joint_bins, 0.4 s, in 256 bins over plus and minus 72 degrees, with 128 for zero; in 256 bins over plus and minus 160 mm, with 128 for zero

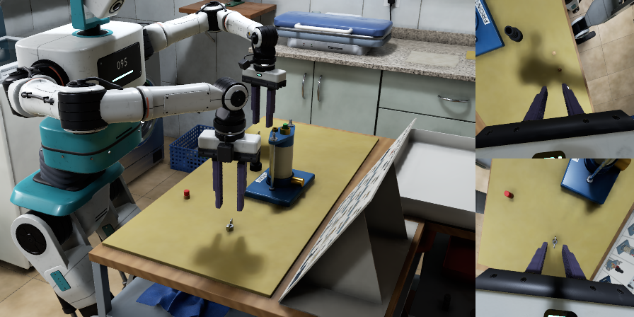R joints 102 34 -102 88 -80 86 -44, 510 -174 80, 0 0 -100, 99 10 0, 38. L joints 109 66 -107 109 -82 88 115, 425 326 84, 0 -1 -100, -96 30 0, 39. Torso joints 321. Base. Camera 912 -1218 713, -31 85 -42, 94 35 1

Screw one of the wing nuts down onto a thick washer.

128 128 128 128 128 128 128 77 128 129 127 129 127 128 137 77 128 128 128 128
